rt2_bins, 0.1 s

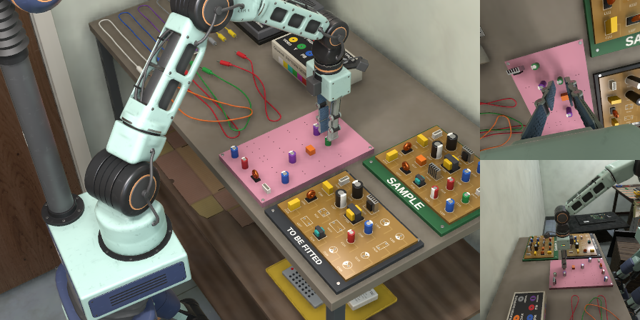R 568 148 51, 0 0 -100, 8 -100 0, 25. Camera -176 -1094 1312, 28 68 -68, 89 -44 -7

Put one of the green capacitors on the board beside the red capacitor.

0 128 128 125 128 128 128 209
